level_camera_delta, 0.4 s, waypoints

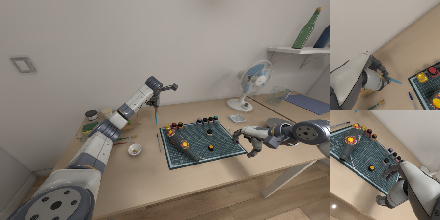R 329 392 297, 0 100 2, -30 -2 96, 50, tips 15 14 124, 24 79 125, 6 79 125, -10 40 66, -21 39 60. L -55 369 553, 1 100 0, 23 0 -97, 0, tips 15 -38 124, 16 -56 125, 7 -44 64, -10 -42 58, -22 -41 52. Camera 543, 0 56 83, 100 0 0

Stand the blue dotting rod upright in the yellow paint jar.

R500500500t500499500i499501500m500501500r500500500l499500499 L570502506500500500500t500495499i501505499m500500502r500500500l501500501
